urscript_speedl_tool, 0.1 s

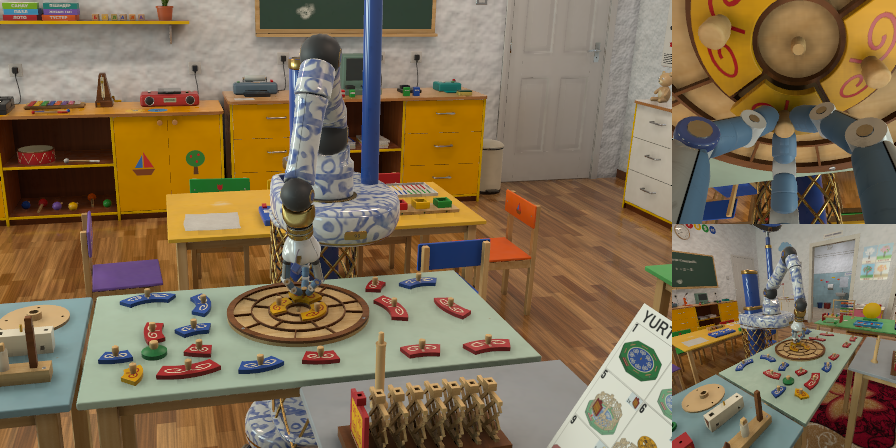R -66 688 1630, 5 98 21, -82 -8 57, 8, tips 0 -13 146, 11 7 146, -9 5 146. Base. Camera 1480, 0 31 95, 100 -1 0

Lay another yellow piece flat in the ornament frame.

speedl(in_tool([0.016, -0.002, 0.006, 0.01, 0.05, 0.00]), a=5)
rq_move(255)
set_thumb([0.000, 0.000, 0.000])
set_index([0.000, 0.000, 0.000])
set_middle([0.000, 0.000, 0.000])
set_base([0.000, 0.000, 0.00])
